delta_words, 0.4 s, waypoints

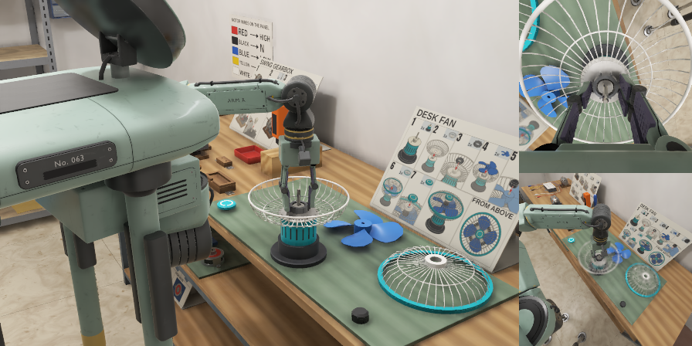R 77 555 1219, 0 100 0, -100 0 -10, 44. Base. Camera 704, -1 37 93, 100 2 0

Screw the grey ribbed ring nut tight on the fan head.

R down 1 cw 28 close 12 B500500500
